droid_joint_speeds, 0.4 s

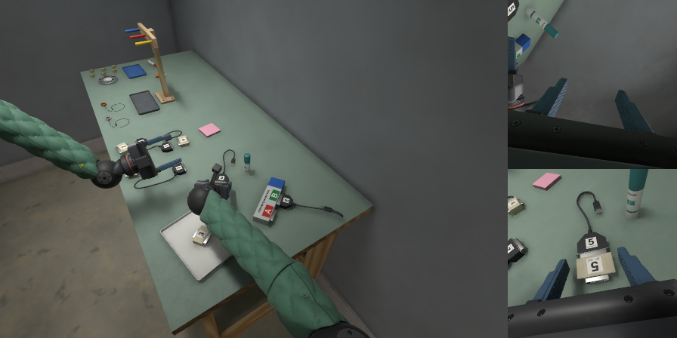R joints 72 -12 -104 84 -160 47 73, 616 539 38, 47 67 -57, 82 -58 -1, 74. L joints 48 108 -96 131 -78 -57 94, 500 609 198, 99 -3 12, -9 51 85, 74. Torso joints 743. Camera 415 -72 748, 35 61 -71, 88 -48 2

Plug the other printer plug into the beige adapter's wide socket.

[0.22, 0.11, 0.11, 0.35, 0.18, 0.21, 0.01, 0.32, 0.00, 0.00, 0.00, 0.00, 0.00, 0.00, 0.00, 0.33, 0.000]
